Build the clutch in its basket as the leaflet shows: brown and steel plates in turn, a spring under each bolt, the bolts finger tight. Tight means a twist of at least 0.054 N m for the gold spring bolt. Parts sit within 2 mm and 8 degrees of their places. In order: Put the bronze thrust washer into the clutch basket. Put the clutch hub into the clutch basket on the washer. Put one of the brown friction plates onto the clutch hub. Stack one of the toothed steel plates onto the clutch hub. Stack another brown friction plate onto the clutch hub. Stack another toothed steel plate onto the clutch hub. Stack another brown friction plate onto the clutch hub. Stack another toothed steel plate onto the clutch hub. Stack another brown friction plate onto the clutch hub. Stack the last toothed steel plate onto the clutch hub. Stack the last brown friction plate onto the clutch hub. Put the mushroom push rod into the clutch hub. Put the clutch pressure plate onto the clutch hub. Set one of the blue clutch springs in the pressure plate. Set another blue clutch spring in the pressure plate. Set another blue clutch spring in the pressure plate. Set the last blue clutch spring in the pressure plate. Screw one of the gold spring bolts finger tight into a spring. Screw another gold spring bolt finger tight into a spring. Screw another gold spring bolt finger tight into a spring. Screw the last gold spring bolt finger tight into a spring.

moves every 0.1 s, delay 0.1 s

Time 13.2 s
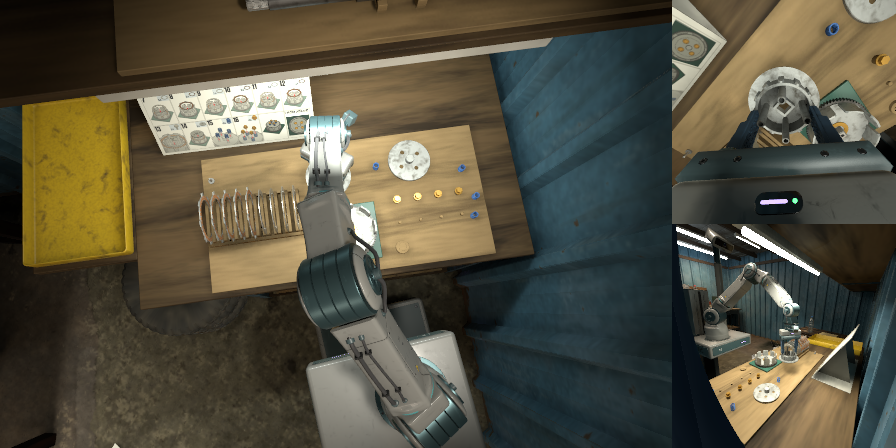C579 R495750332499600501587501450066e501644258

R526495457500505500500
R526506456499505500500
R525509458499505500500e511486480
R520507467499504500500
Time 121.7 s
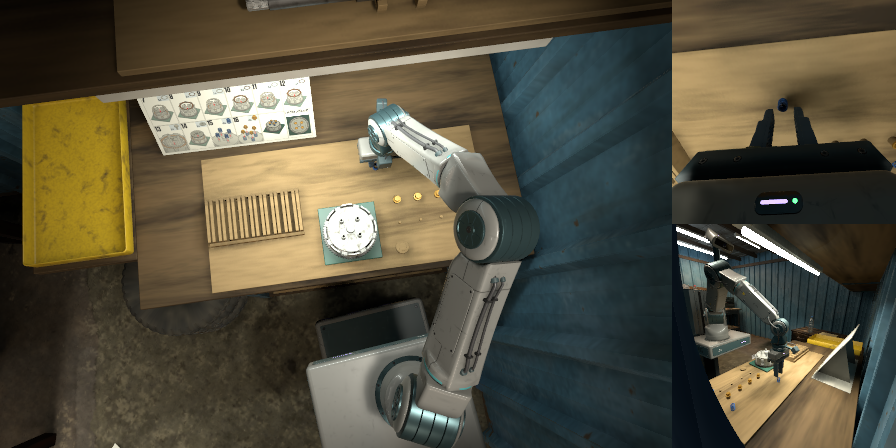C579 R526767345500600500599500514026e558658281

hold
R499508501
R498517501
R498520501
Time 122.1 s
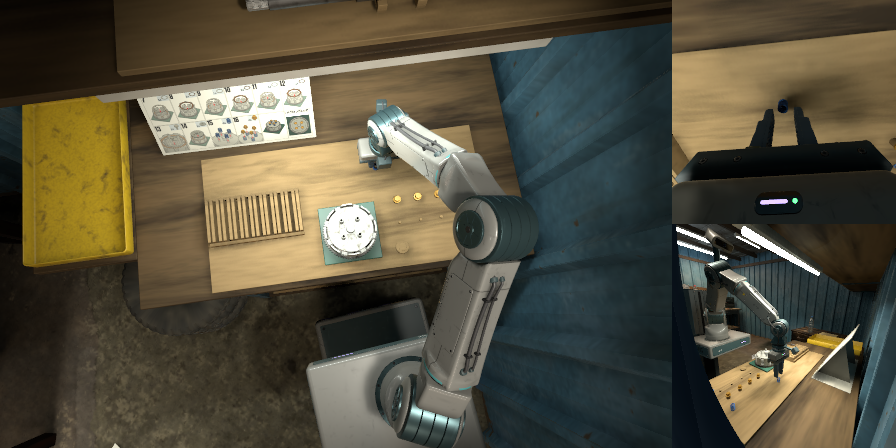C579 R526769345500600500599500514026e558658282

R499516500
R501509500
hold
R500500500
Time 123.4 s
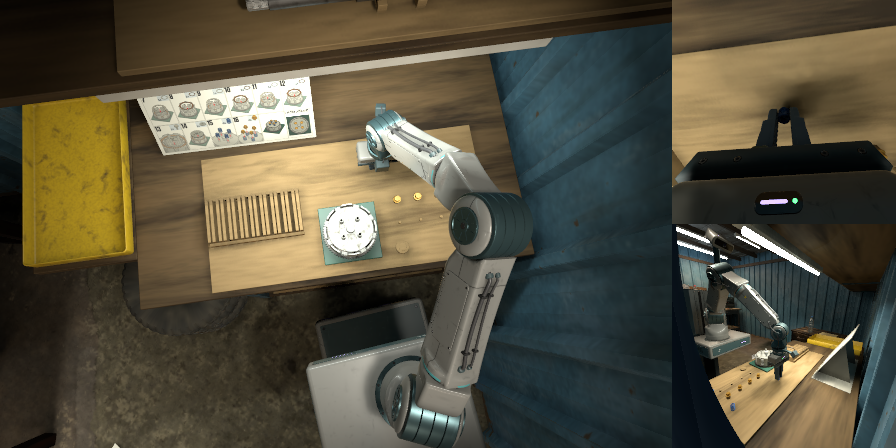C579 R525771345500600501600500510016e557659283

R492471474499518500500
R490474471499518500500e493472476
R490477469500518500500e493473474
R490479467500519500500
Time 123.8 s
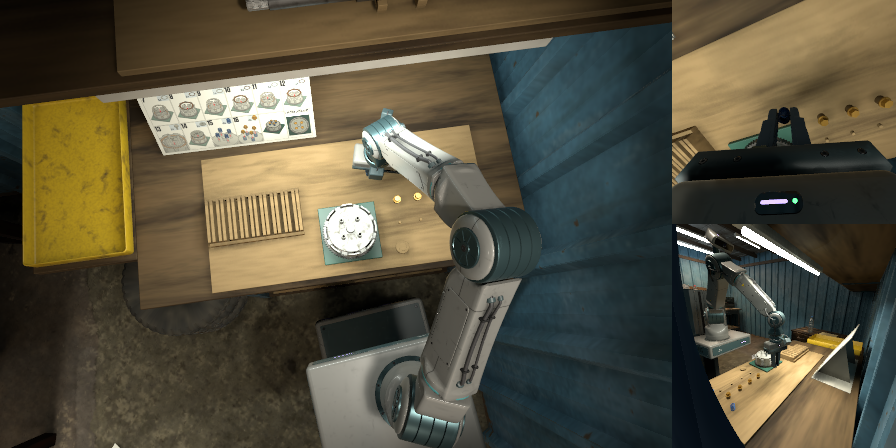C579 R522759334500600501599500485016e554647273

R489481465499519500500
R488483465499518500500
R488488465499518500500
R489492465500517500500
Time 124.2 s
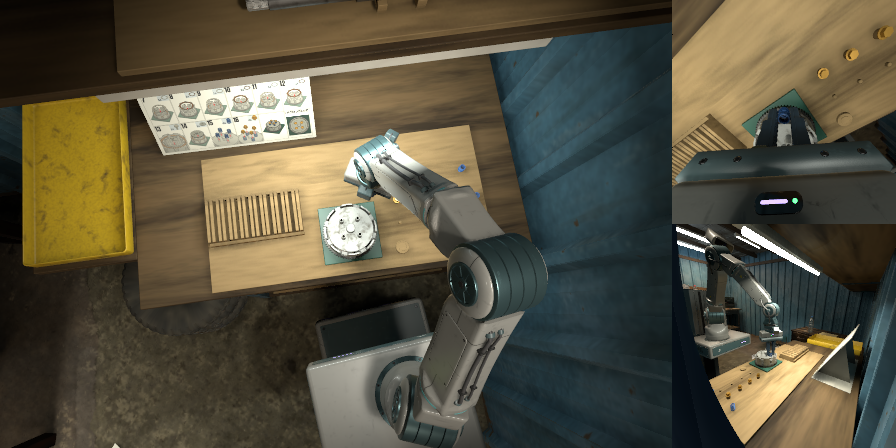C579 R518751320500600501591500459016e549636261

R491497471500514500500
R493500480499510500500
R497501491499505500500
hold
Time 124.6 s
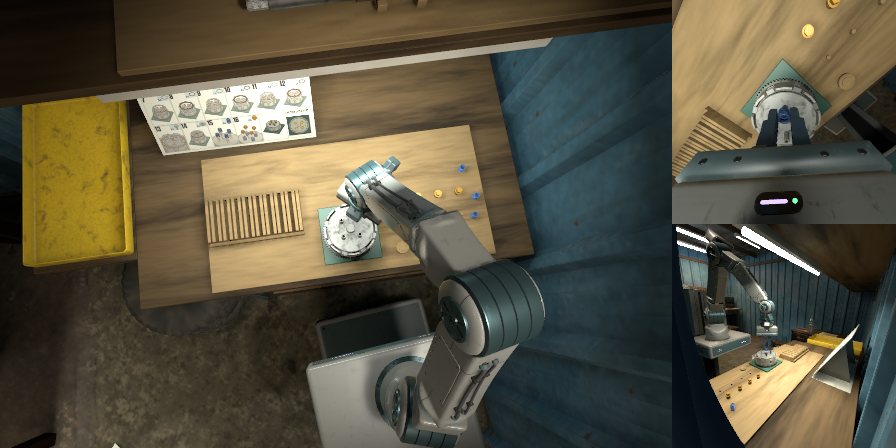C579 R514750308500600501581500441016e544630253

hold
R500500500
hold
R498503497501500500500
R496506495501500499500
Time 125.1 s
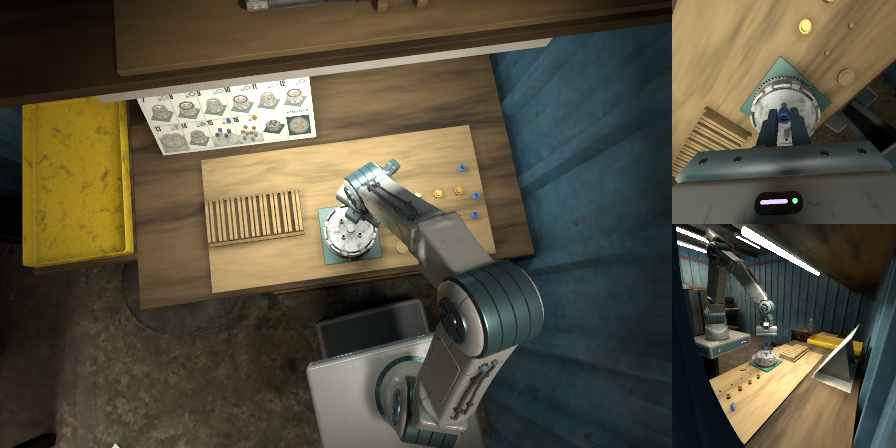C579 R514750307500600500580500440016e544630253

R497509496
R499511499
R500512500
R500513500
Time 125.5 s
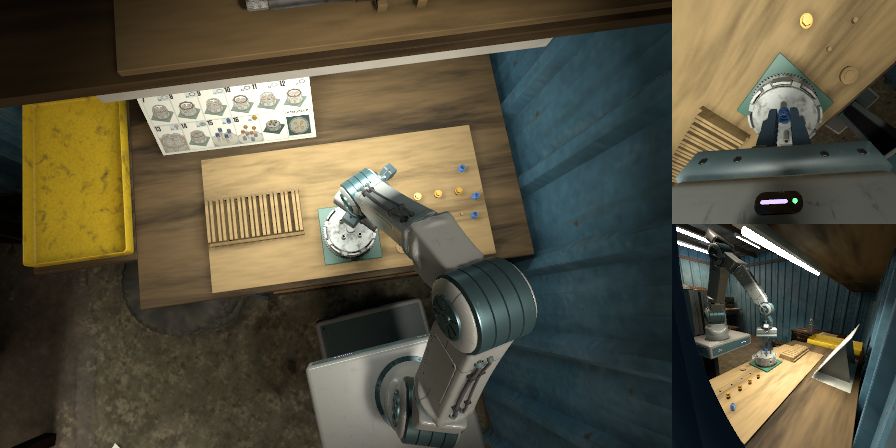C579 R512753306501600501580500440016e543631254

R500513500
R500511500
R500506500
hold
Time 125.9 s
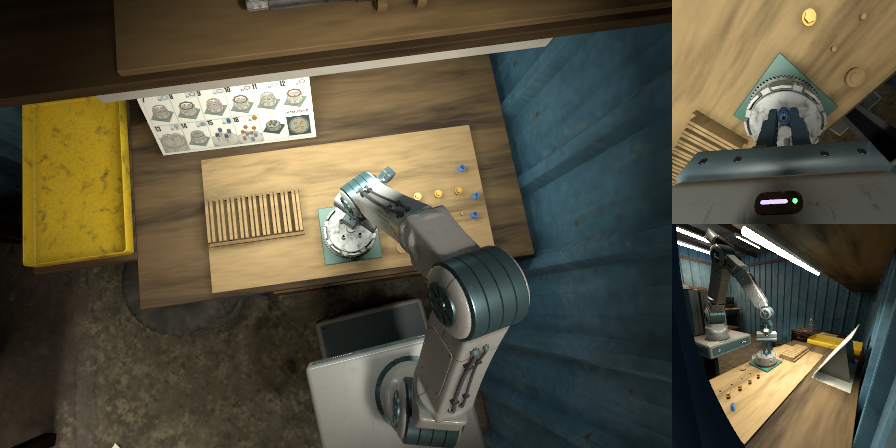C579 R512758306501600501580500440016e542633258

hold
R500500500500500500510
R500500500500500500508
hold
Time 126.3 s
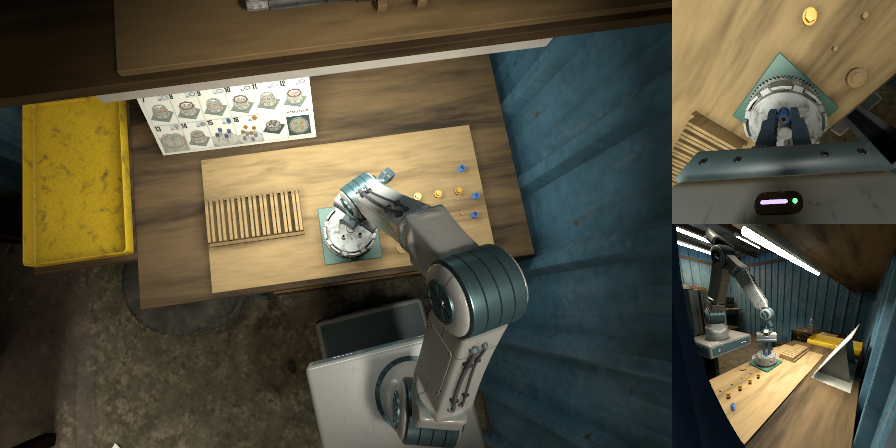C579 R512759306501600501580500440026e542633258

hold
R501498500
R501487500
R506477500500499500500
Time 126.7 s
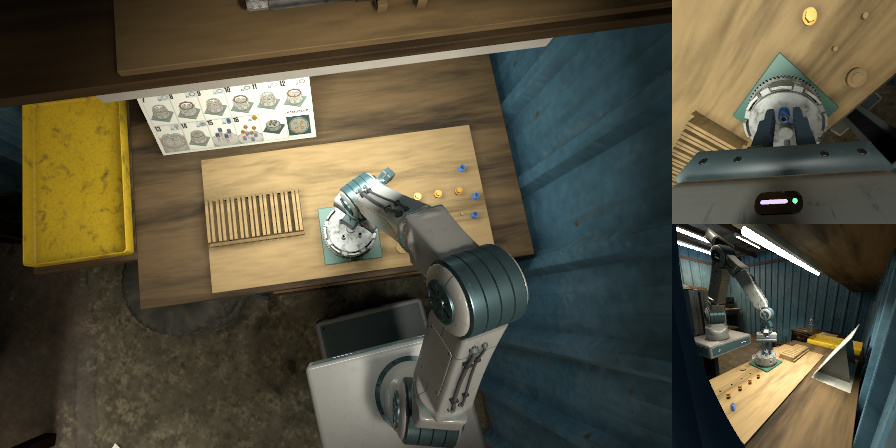C579 R513759306501600501580500440024e542633258

R524479502500497500500e517490484
R544489503500496500500e525494488
R556500504500495500500
R557508504500495500503
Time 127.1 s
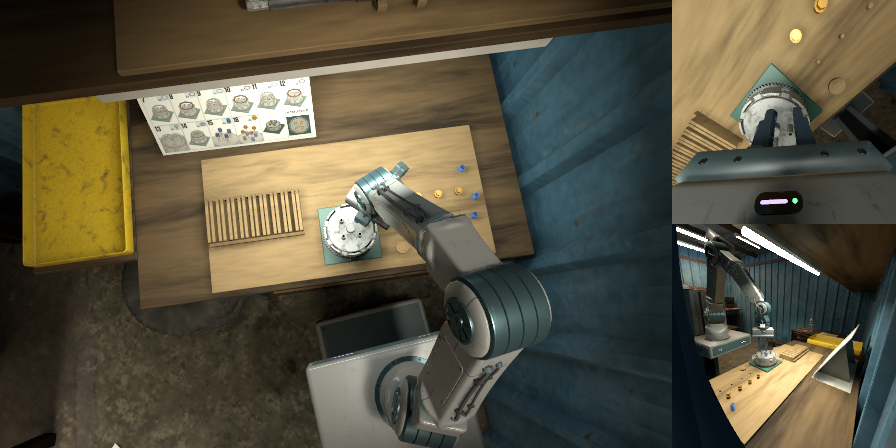C579 R522751307501600501582500443024e548630252

R556512504499495500500
R557513504499494500500
R557514504500494500500
R556515503500495500500
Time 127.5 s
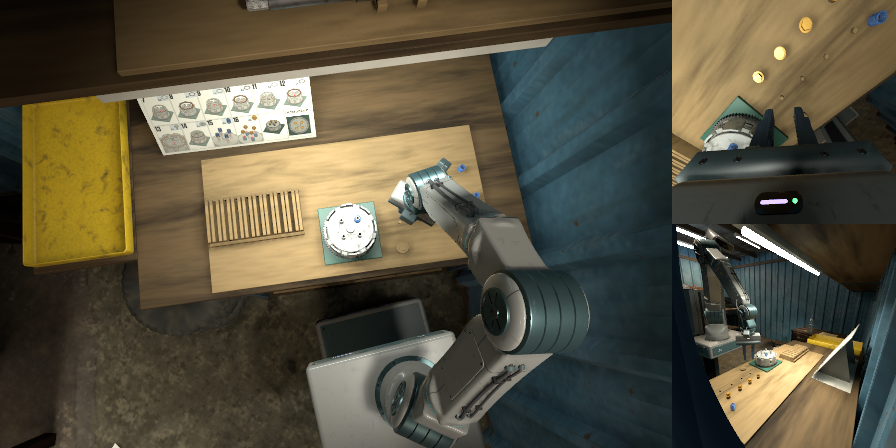C579 R546756309501600501586499449027e559631252

R556515504500495500500e533512504
R557515504500495500500e534514503
R556515503500495500500e533515502
R553514503500495499500e531516502
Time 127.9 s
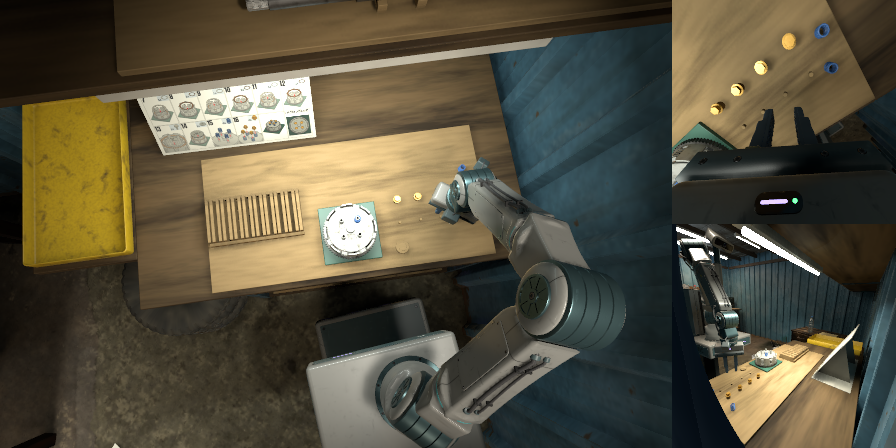C579 R570762310500600500590500456027e573637254

R543510503500496499500e525513501
R531507502500497500500e517509500
R516503501e508505499
hold
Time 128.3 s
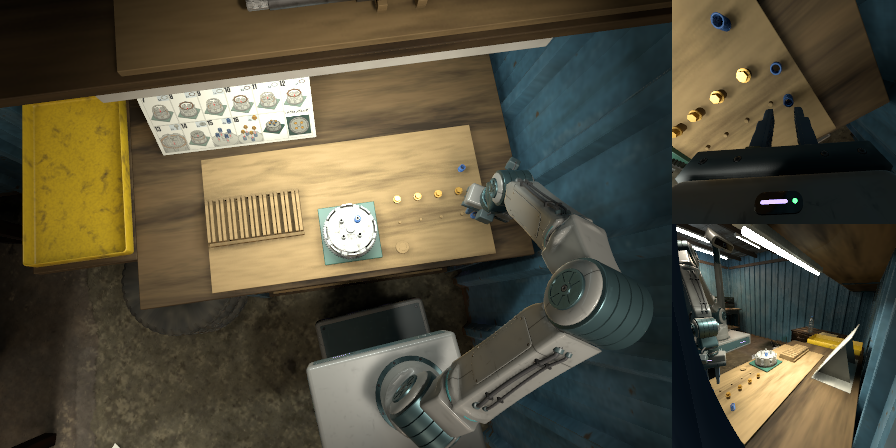C579 R588766311500600500592500462027e584642254

hold
hold
hold
hold
R499509501
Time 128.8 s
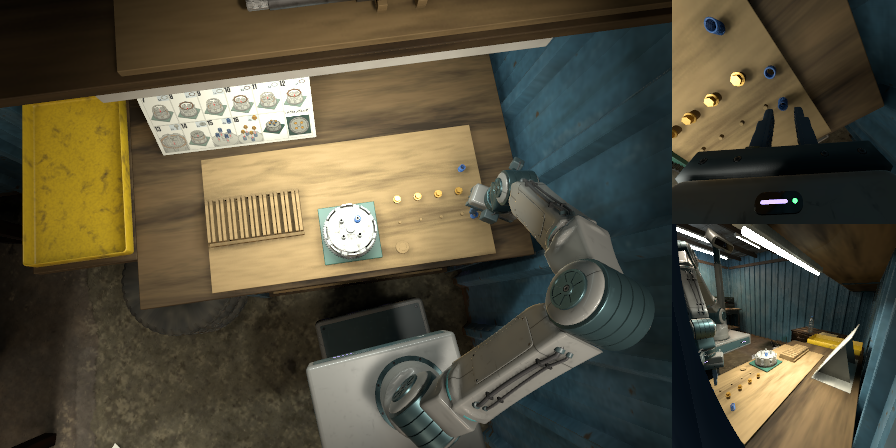C579 R590767312501600500593500462027e584643254

R499518502
R500521502
R500517501
R500510500
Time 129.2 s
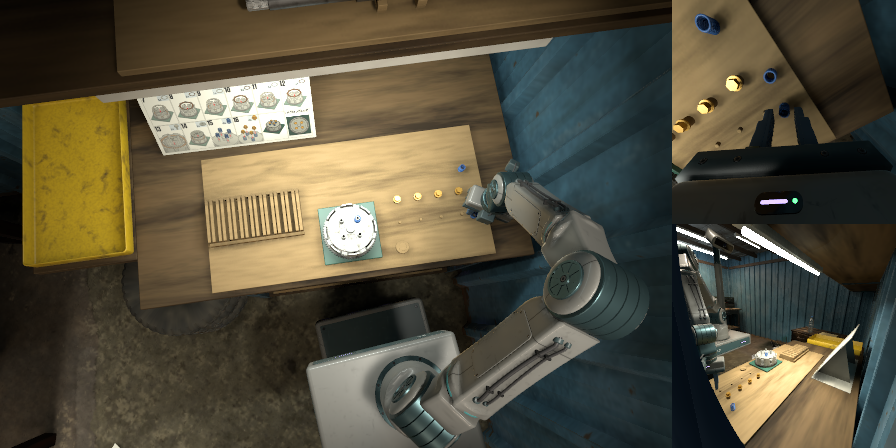C579 R590773312500600500593500462027e585646257

hold
hold
R500499500500500500485
hold
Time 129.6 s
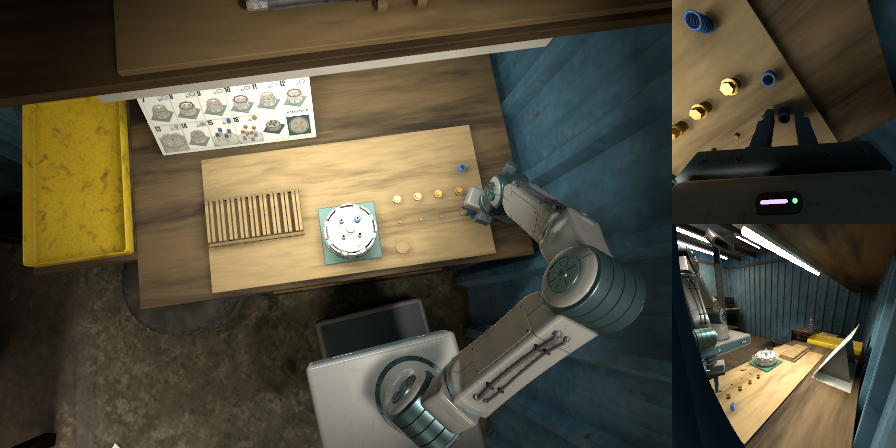C579 R590775312501600500593500462027e585647259

R500500500
hold
R499498500
R495489499
R489479498500501500500
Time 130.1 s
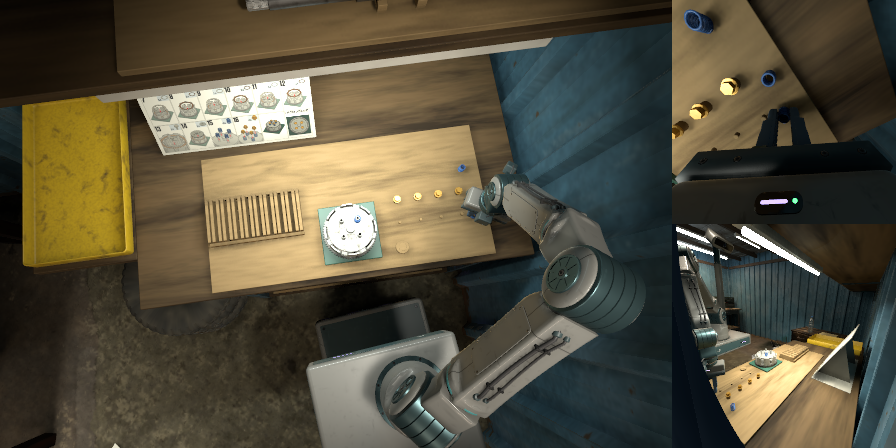C579 R589775312500600500593500462015e585647259

R474474495500503500500
R460474493500504500500
R451476491500504500500
R449479490500505500500e472481489
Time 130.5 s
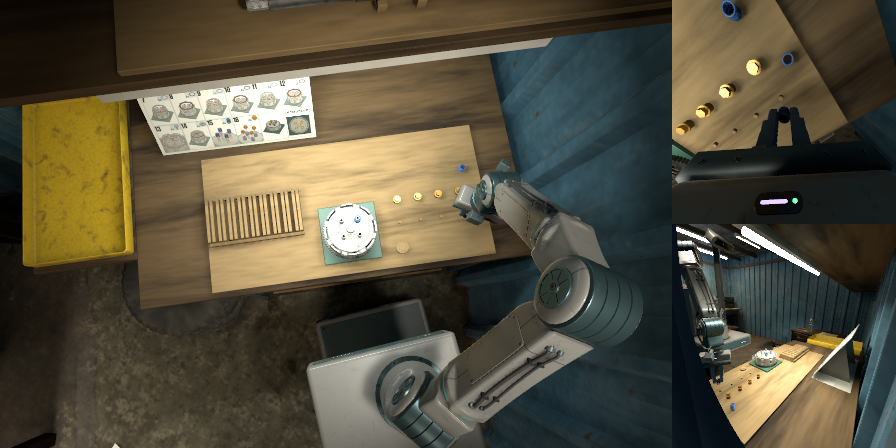C579 R579765310501600501591500459015e577639254

R448483490500505500500
R448485490500504501500
R447486491500504501500
R447486490500505500500
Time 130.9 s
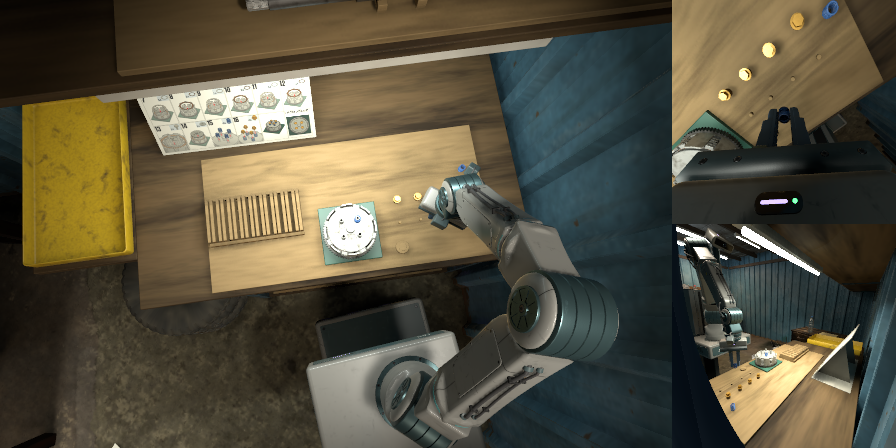C579 R555757305501600501588500452015e562631249

R446488490499505500500
R446489490499504500500
R446490490500504500500
R447491490500504500500e480496497
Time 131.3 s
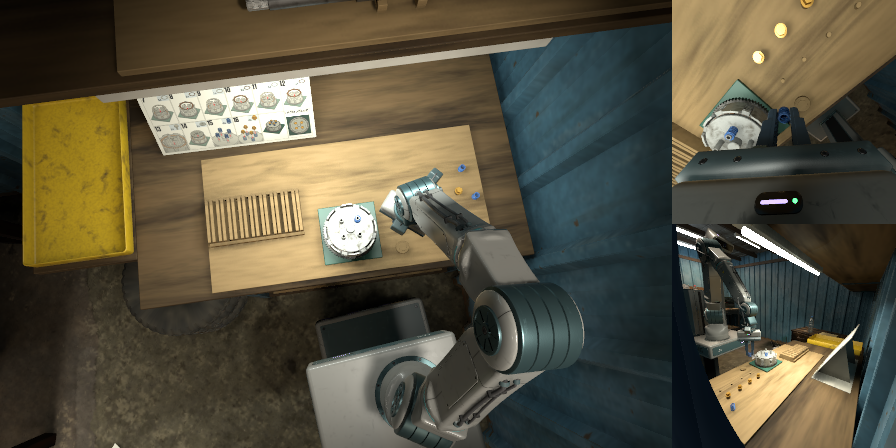C579 R535752302501600500585499447015e552628247

R446493490500505501500
R449496491500505501500
R458499493
R471501494500502500500
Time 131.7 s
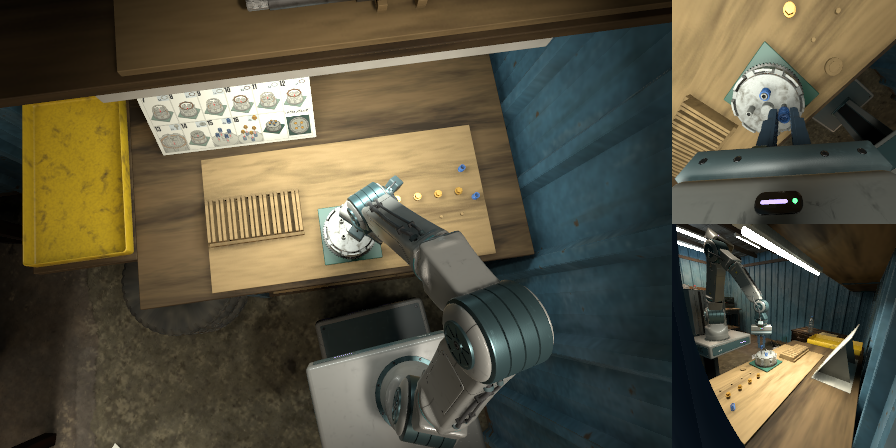C579 R513749297501600501581500441015e543627246

R486501497
hold
R500500500
hold
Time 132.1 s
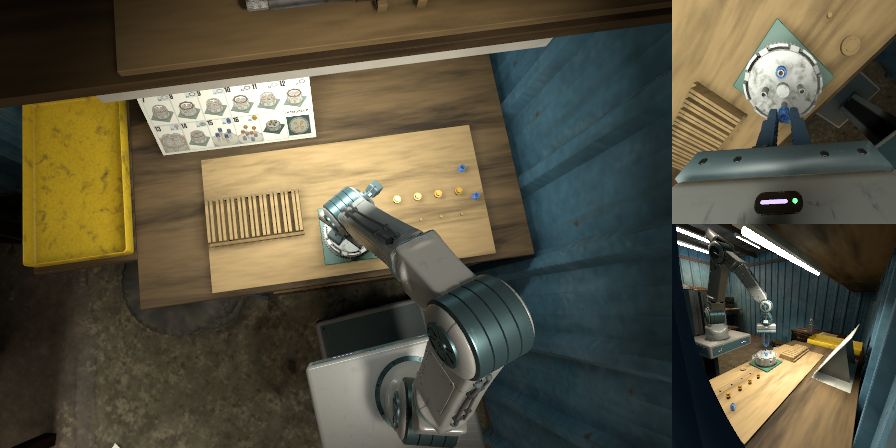C579 R505750296501600501580500440015e540627248

R500501500
R499503498
R497506496500500501500
R498509497
R499511498
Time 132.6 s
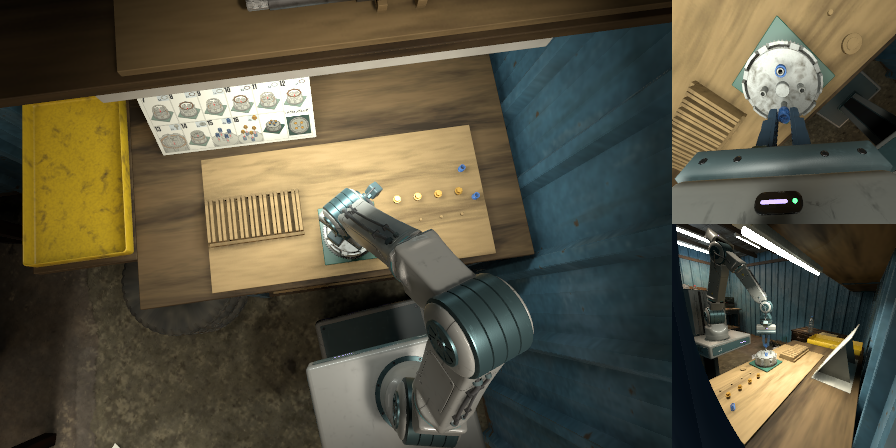C579 R504751295500600501580500440015e539628249

R500512499
R499513500
R500513500
R500511500
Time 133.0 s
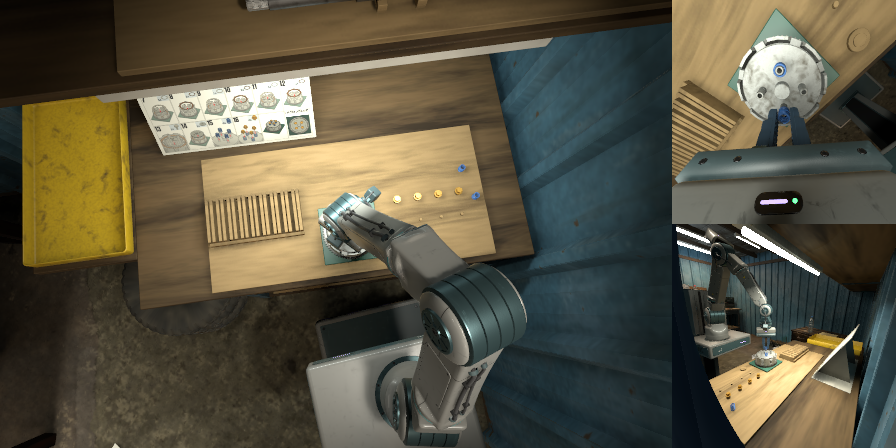C579 R504756294500600500580500440015e538629252

R500507500
hold
hold
hold
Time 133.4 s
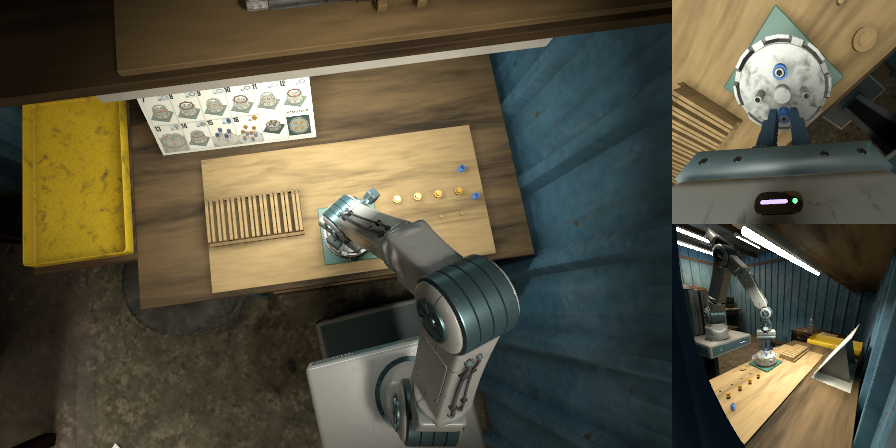C579 R504759295500600500580500440015e538631254

hold
R500500500500500500510
R500500500500500500508
hold
hold
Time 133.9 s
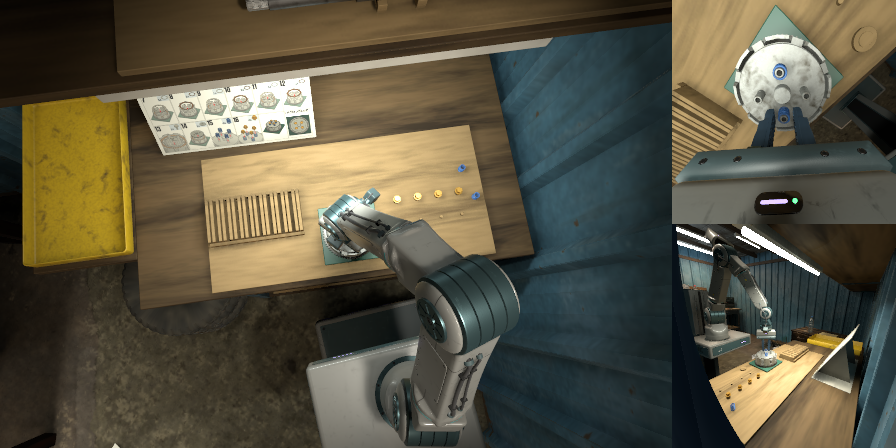C579 R504759295500600500580500440023e538631254

R501494500
R501483500
R511477504500497500500
R528481510500492500500e521494488
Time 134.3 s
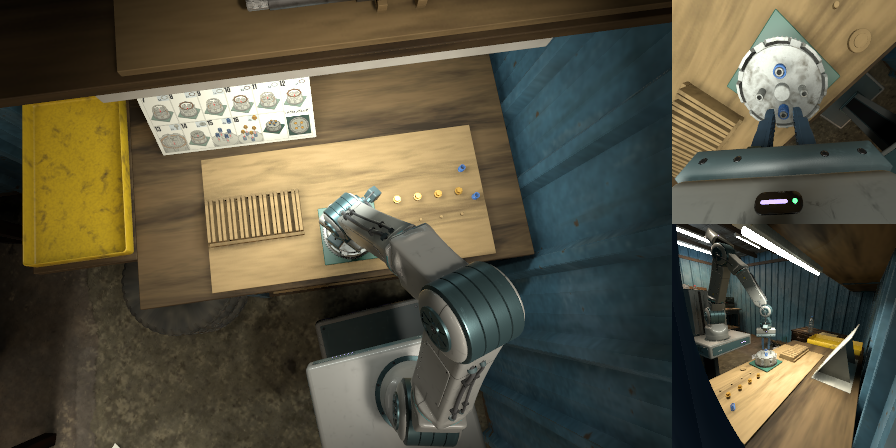C579 R504755295500600501580500440023e538629252

R543490515499489500500
R550499517499487500500
R550505517500487500503
R550509516500487500500
